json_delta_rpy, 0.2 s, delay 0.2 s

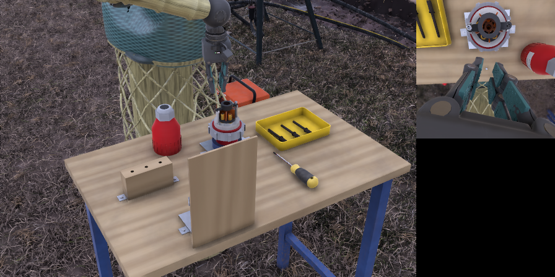R 539 -152 189, 0 1 -100, -41 -91 -1, 20. Base. Camera 1723 -943 913, -71 45 -54, 55 84 -2

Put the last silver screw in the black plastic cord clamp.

{"arm": {"position": {"x": -16.0, "y": -5.3, "z": -47.7}, "rotation": {"roll": 0.2, "pitch": -0.2, "yaw": -11.4}}}
